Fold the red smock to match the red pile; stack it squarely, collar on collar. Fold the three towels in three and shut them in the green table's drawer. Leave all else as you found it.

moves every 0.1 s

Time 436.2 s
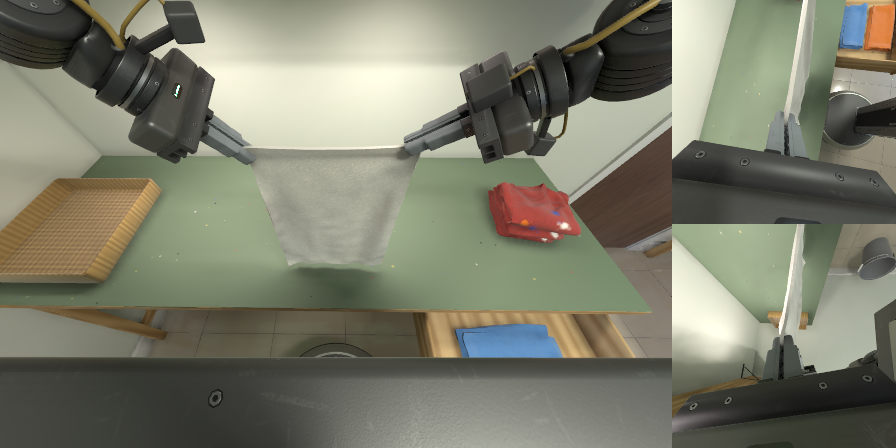C554 R525552322424562518499527404003e637516287 L466556322550583523499527404003e371503290 E500554

R500520512496500500500 L499520513496499501500
R501522516494500500500 L500522516495499502500
R501524519494500500500 L500524519494499502500
R501525521494500500500 L500524521494499503500
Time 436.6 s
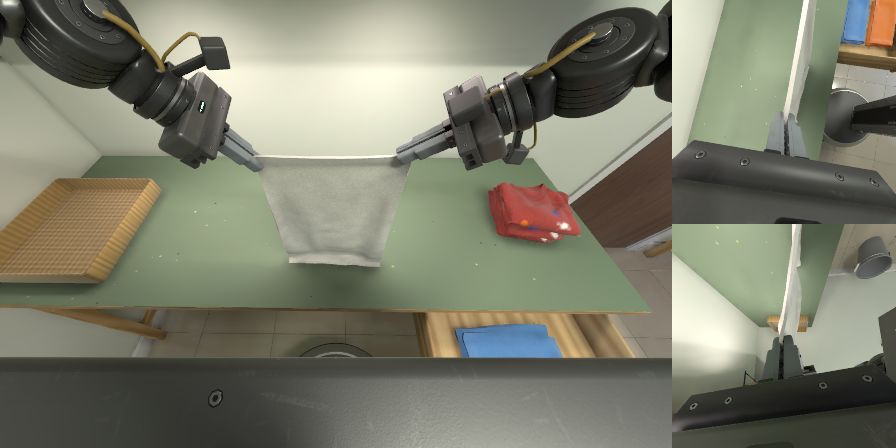C554 R525561328423563514499521402003e636520291 L466565328548586518500521402003e373507296 E500554

R500524521495499499500 L499524521496499502500
R500523521496500499500 L499524521497500502500
R500522520 L499522520498500501500
R500522520498500499500 L499522520498500501500
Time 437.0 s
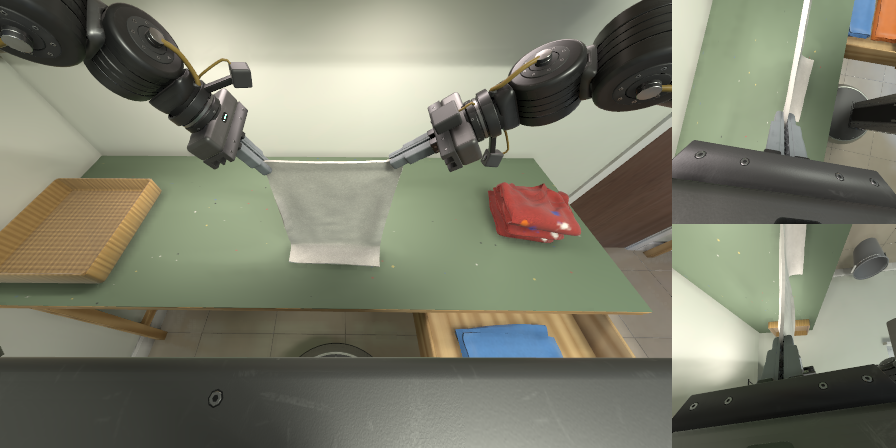C554 R525570336424564510500515401003e633525297 L466574336546588513499516401003e377511302 E500554

R501522520498500499500e493507511 L500522520498499501500
R501522520498500499500 L500522520498499502500
R501522520498500499500 L500522520498499502500
R501522520498501499500 L500522520e509508511
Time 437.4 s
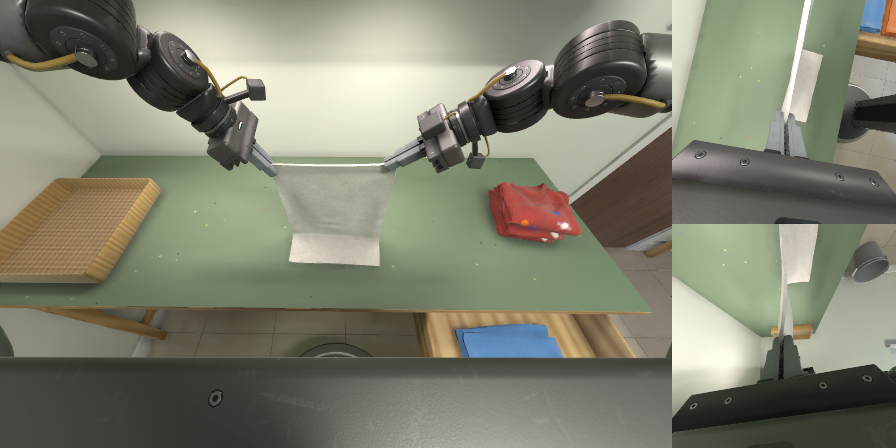C554 R525578344424565508500513401003e630528302 L466583344544589511500513401003e380516308 E500554

R501522520498501498500 L500522520498500501500
R500522520498501498500 L499521521498500501500
R500522520497500499500 L499522520498500502500
R500523521 L499523520498499502500
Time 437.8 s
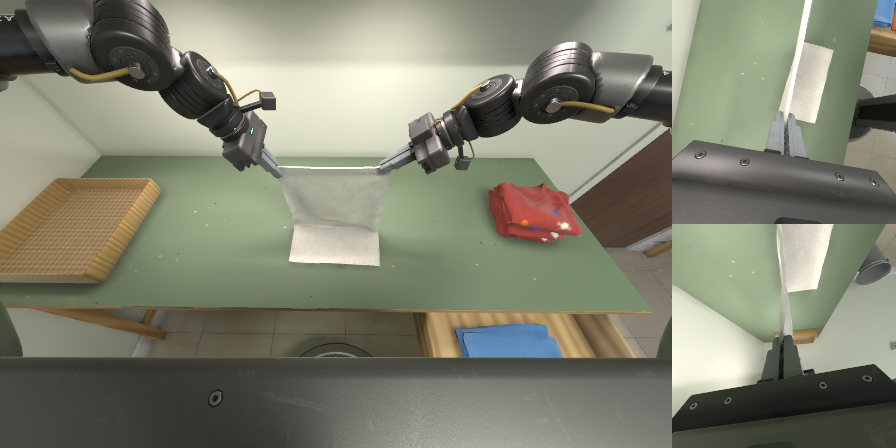C554 R525587352425566507500510400003e626532307 L466591352543590509499510401003e384520312 E500554

R501523522499500499500 L500523521499499502500
R501523521 L500522522
R501524521501501498500e488507511 L500523521501500502500
R500524521 L499524521502499502500
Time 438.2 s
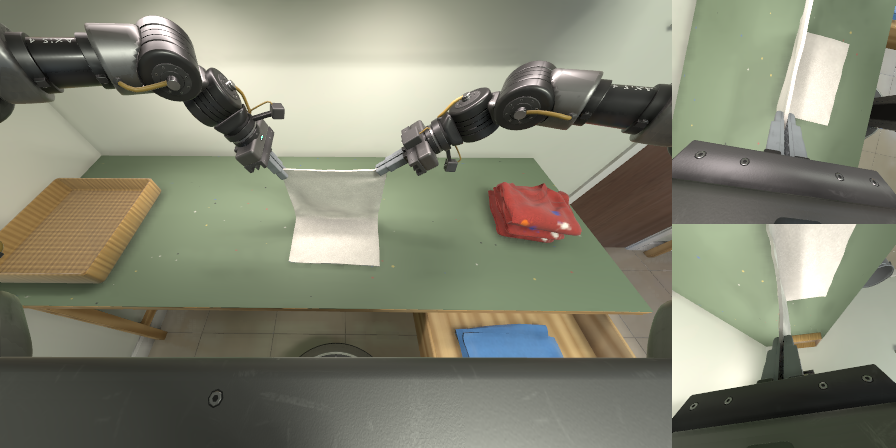C554 R525596360426567506500509400003e621536311 L467600360541591508499509400003e389525317 E500554

R500524522502500499500 L500524522502499503500
R501524522 L499524523
R501523522501500499500 L500524522501500502500
R501524522501501499500 L500524522502500502500
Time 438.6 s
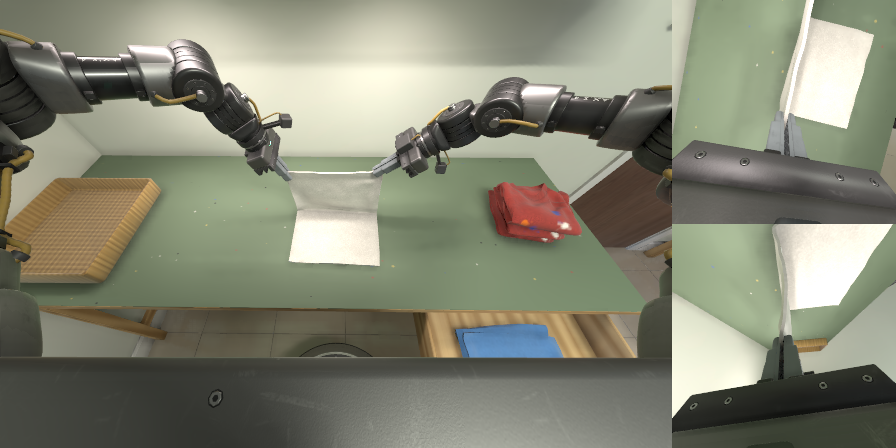C554 R525605369427568507500511401003e616541316 L466610369538592510500511401003e394530321 E500554

R500524522502501498500 L500523522502499503500
R500524522 L499524522
R500524521 L500523522501499502500
R501523520501500499500 L499523520502500502500
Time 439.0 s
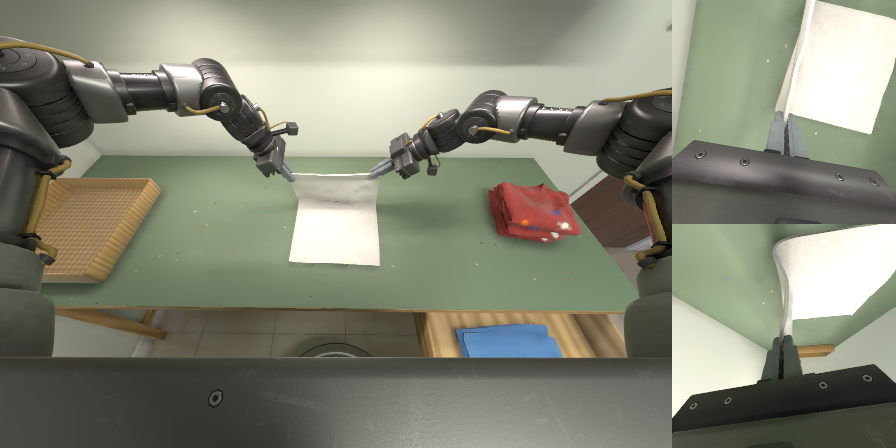C554 R525615377428568509500513401003e610546320 L467619377536593512500513401003e401535325 E500554

R501515514 L499514513
L499506505
hold
hold
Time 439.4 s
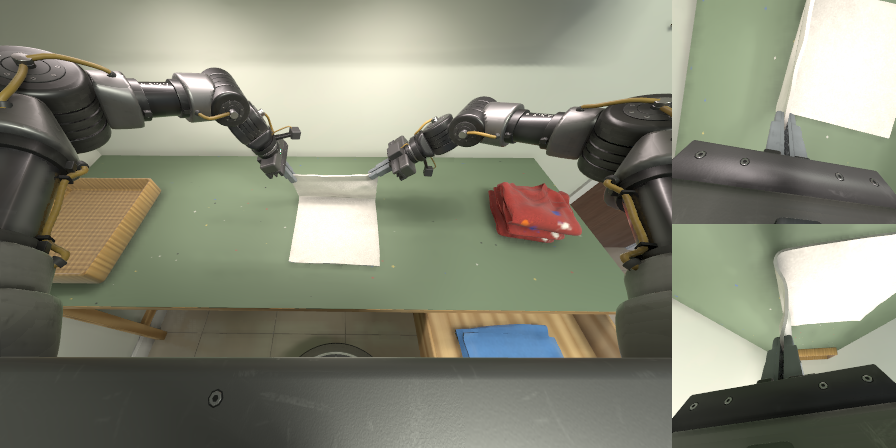C554 R525619381428569509500514401003e608549322 L467623381535593513499515401003e404538327 E500554

hold
hold
hold
R501508493503501499500 L500506496503500502500
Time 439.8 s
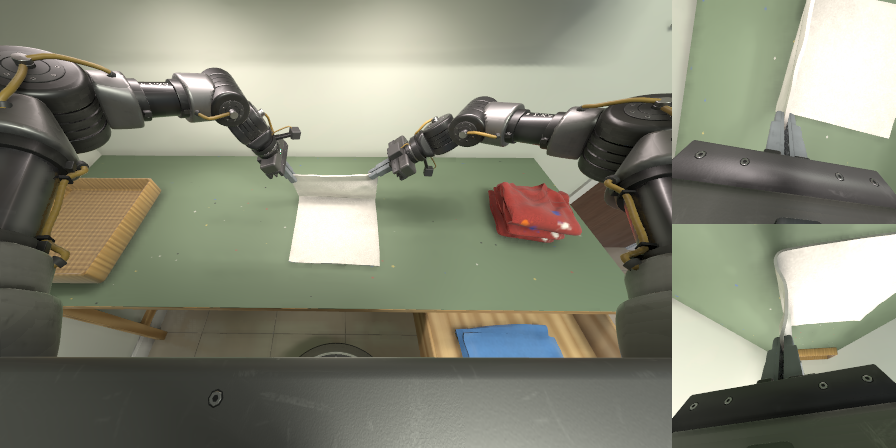C554 R525619381428569509500514401003e608549321 L467623381535593513499515401003e403538326 E500554

R501516485506501499500e514506494 L500513492507500503500
R501522480508501499500e517511491 L500518489509500503500
R501522480508501499500e516512490 L499519489510500503500
R501524481509501498500e514513491 L498521488510500503500
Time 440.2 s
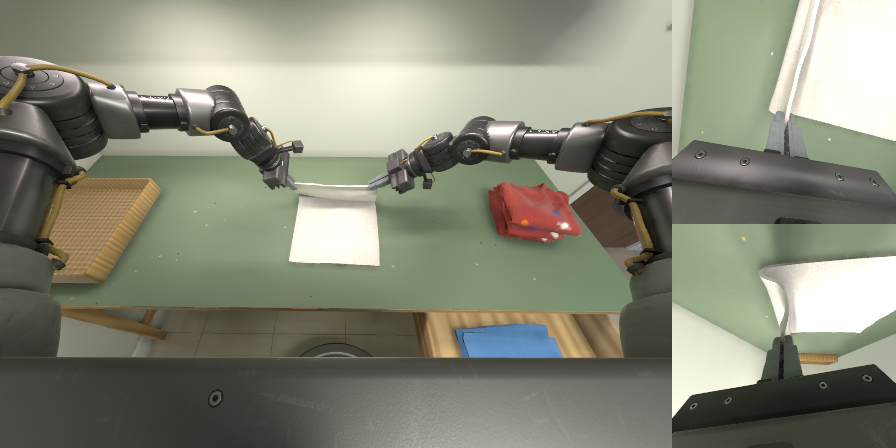C554 R525626375429568517499522403003e613552319 L467629378531592523498525403003e400541326 E500554

R501524482510502498500e514513490 L498521488511501503500
R501525481511502498500 L499521487512501503500
R501525482511502498500 L499522487513500503500
R501525483510502497500 L499521487511499503500
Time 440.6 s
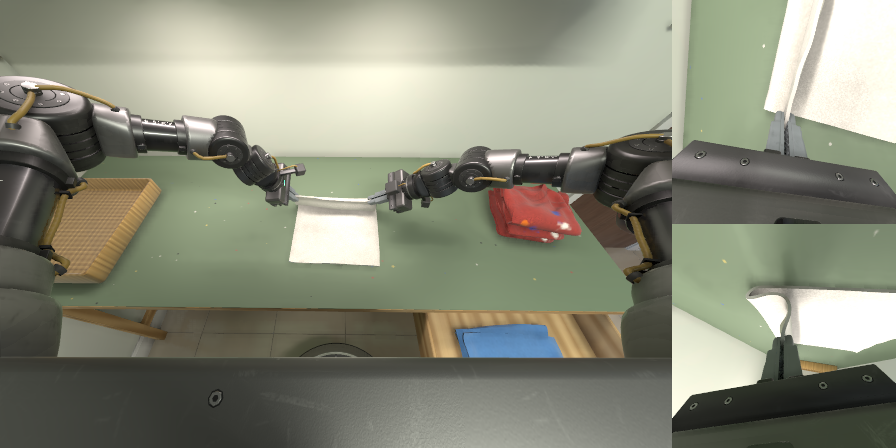C554 R525636368431567527497536407003e617559315 L467637373528589536496539408003e397546325 E500554

R501524484509502497500 L499521487509499503500e500513501
R501523485508502497500 L498520489509499503500
R502522487507502498500 L499519489508500503500
R502515491505501498500 L499513493506500502500
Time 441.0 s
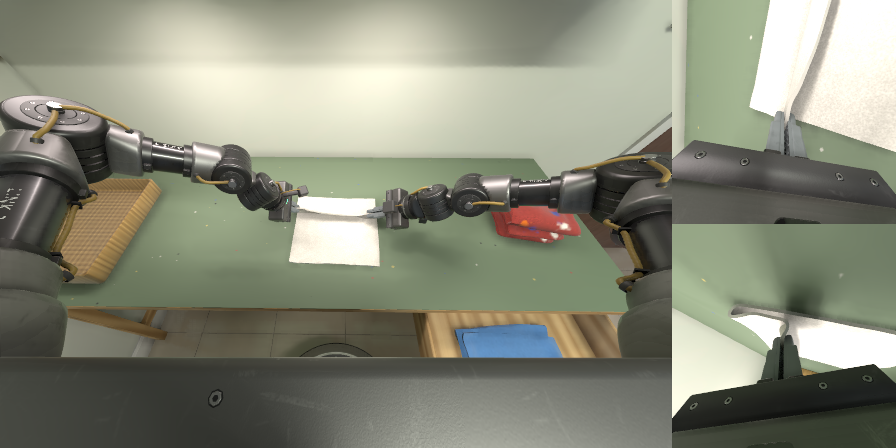C554 R525645363434566536497545411003e619566313 L467645368525585546496549413003e397552325 E500554

hold
hold
hold
hold
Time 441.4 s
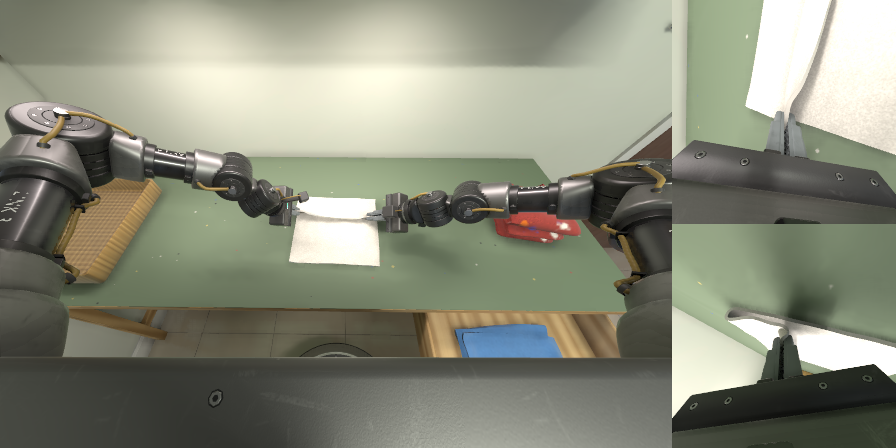C554 R525646362434565538497548412003e620567312 L467647368525584549495551414003e397553325 E500554

R502501497497501499514 L499500498498499501515
R502499495496502498521 L498499496496499502521
R502497493494502497500 L499497495495499502500
R501494493494502497521 L500495494494499502529
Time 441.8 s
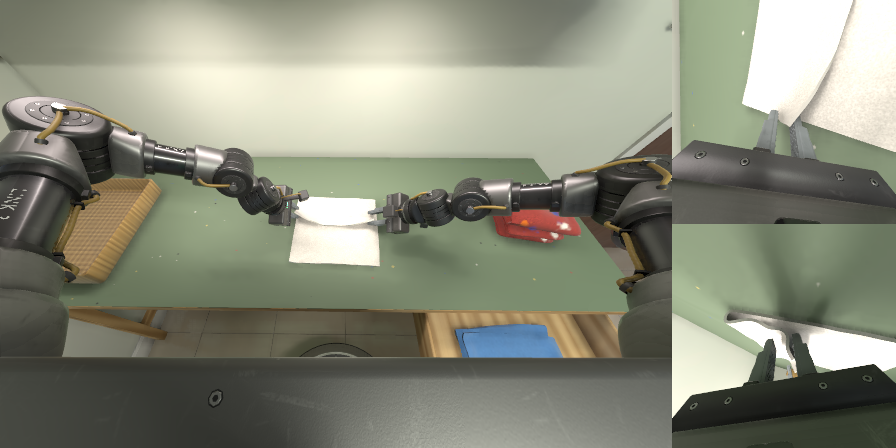C554 R526645360436569536496543410031e620566312 L466646366523586545495547412025e397552325 E500554

R500492490493502495500 L501493490492499502500
R501492487491503492504 L500492487491499502504
R502491485491503490500e488472512 L501491484491499502500
R501490484491504489504e485472513 L501490482492499502504
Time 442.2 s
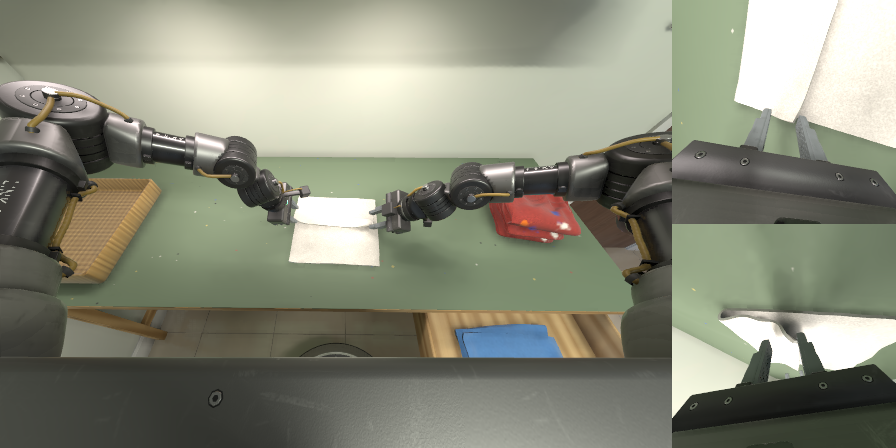C554 R527642355445578530496533406040e617558315 L466643361520592535496536407040e400547326 E500554

R501491480492504489500e484473513 L502491480492499503500
R500492477492504488506 L503491477492499503506
R500495473491503487500 L503494472491499503500
R499497471491503485500 L503496468491500503500
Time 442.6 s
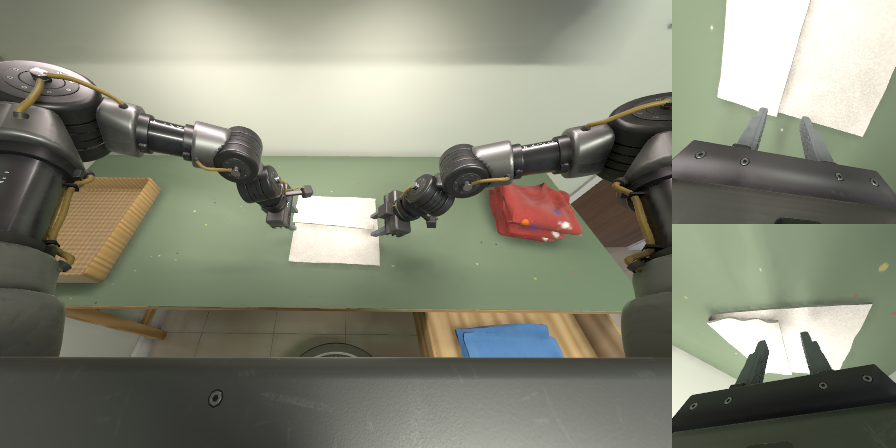C554 R527638346460589523496523403046e610547320 L467639351516595525496526403046e402542327 E500554

R499501468490503484500 L503500465491500504500e514492504
R499504467491503484500 L504503464491499504500e517495505
R498508468491502485500 L504507465491499504500e517499505
R498512468491502486500 L504512464491499504500
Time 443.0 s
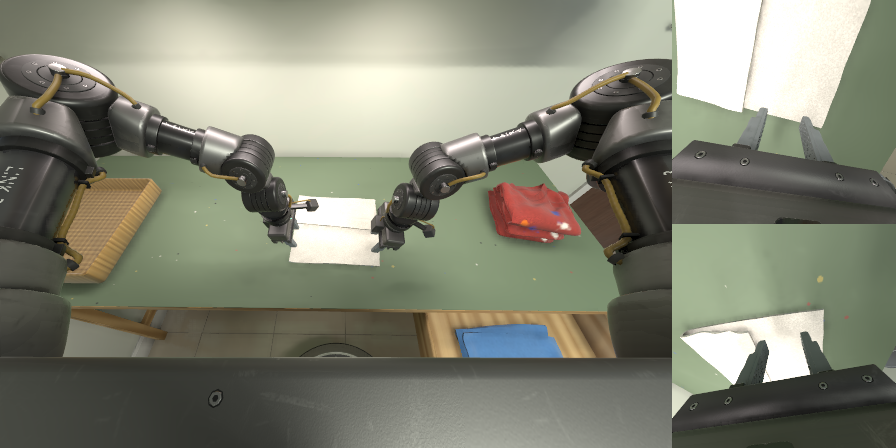C554 R526641333479597513496513401046e595541327 L469641338511598514495514401046e408541328 E500554

R498514471491502487500 L503514466491500504500
R498515474492501488500 L504515469492500504500
R499516482494500492500 L503515479494500503500
R500515491498500496500 L501514491
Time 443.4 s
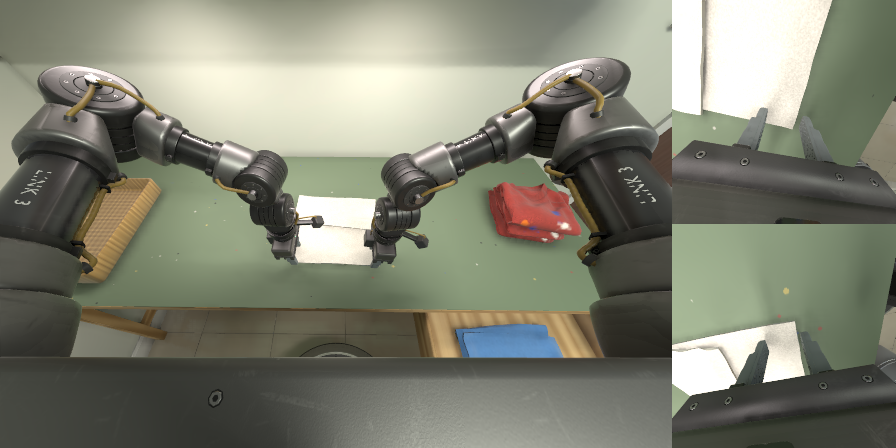C554 R526647325493600504495504400046e582542330 L470647327507600505495505400046e414544330 E500554

R501514497 L500514498
R500512499500500500500 L501513499
R499508500 L500508500
hold
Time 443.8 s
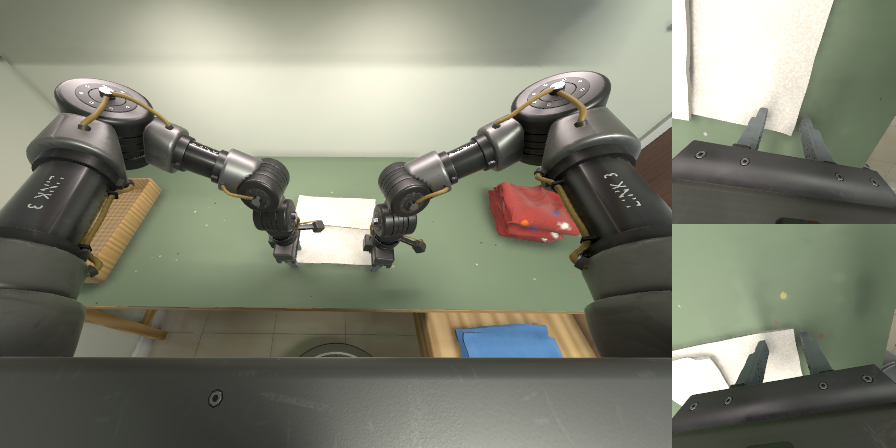C554 R526650325493600505495504400046e580547331 L470650327507600504495505400046e414548331 E500554

L500502500
L500502500
hold
R500501500499500500495 L500502501500500499495
R500501502 L500502502
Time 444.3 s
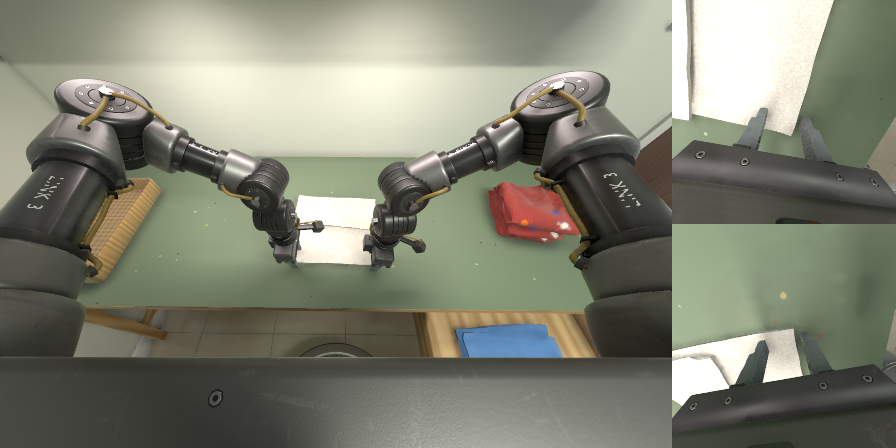C554 R526650325493600505495505400042e580546331 L470650328507600505495506400041e414548331 E500554

R500502503499500500489 L500502503499500500490
R500502503 L500502503
R500502503500500501495 L500502503499500500494
R500502504 L500502504
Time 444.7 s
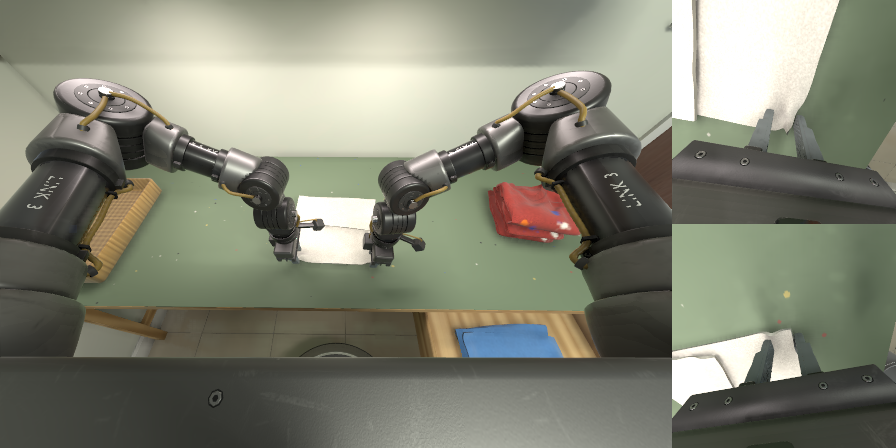C554 R526650326493600505495504400031e580546331 L470650329507600504495505400029e414548331 E500554

R500502504500500500494 L500502504500500500495
R500502505 L500502505
R500502506499500500493 L500502504500500500494
R501502506 L500502505
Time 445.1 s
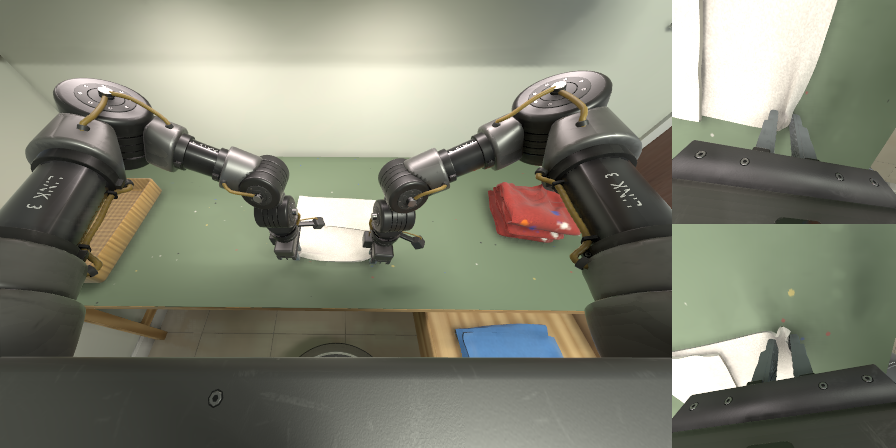C554 R526650327493600504495504400019e581546331 L470650330507600505495505400018e414548331 E500554

R501502505500500500495 L500502504499500500495
R501502505 L500502505
R500502504500500500495 L500502505500500500496
R500502505 L500503506
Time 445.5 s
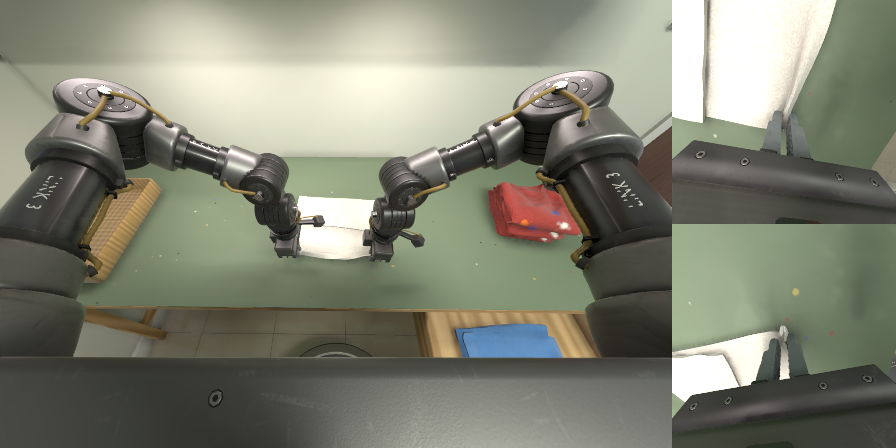C554 R526650328493600504495504400012e581546331 L470650331507600505495505400008e414548331 E500554

R500502505500500500494 L500502505500500500495
R501502505500500500494
L500502503
hold
hold
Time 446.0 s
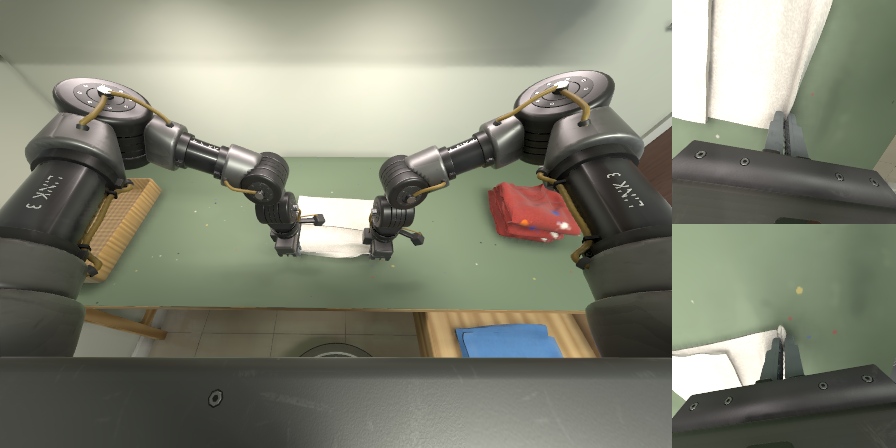C554 R526650330493600504495504400005e581546331 L470650332507600504495505400004e414548331 E500554

R501502502500500500490
hold
R501502501
hold
R501501501 L500500502
R501492505499501500500e501491499 L500491506499500500500
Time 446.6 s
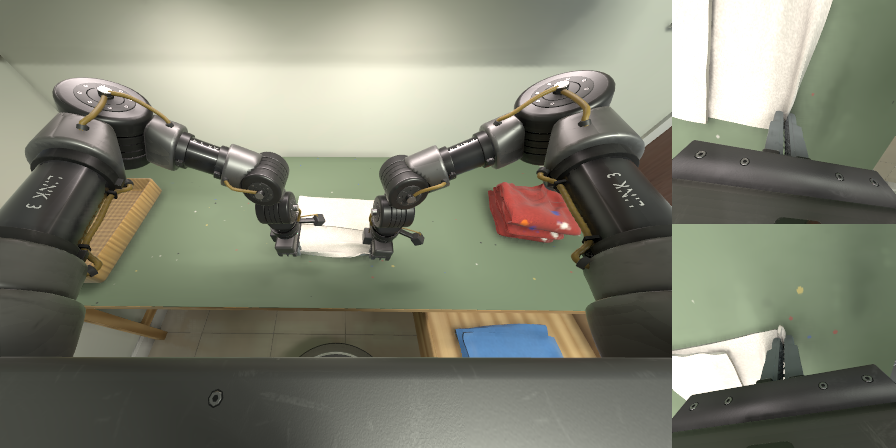C554 R526650330493600504495504400004e581546331 L470650332507600504495505400004e414548331 E500554

R501482509497501500500e502482498 L500481510498501500500
R501475513496501500500e503477497 L500473515497501500500
R501474516496501500500 L501472519497501500500
R502477521496501500500 L501475524497501500500e505480499
